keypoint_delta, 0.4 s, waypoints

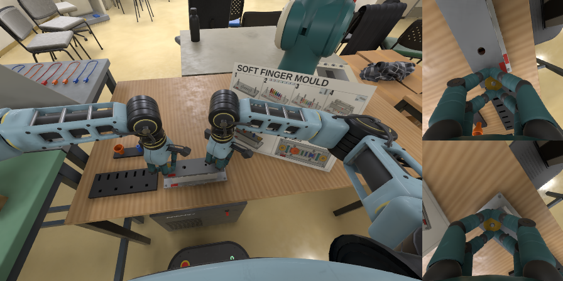R 29 463 268, 0 100 0, -56 0 -83, 0, tips 19 -7 129, 19 4 128, -19 6 130, -19 -3 128. L -142 462 248, 0 100 0, -23 0 -97, 0, tips 21 1 128, 19 -10 131, -19 0 127, -19 10 132. Base. Camera 540, 0 79 61, 100 0 0

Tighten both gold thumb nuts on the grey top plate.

R500499500501501500501501500t499504499i500495498m500491496r500505498 L500500500498499487504499512t498515503i500494500m500484504r500506500 B500500500
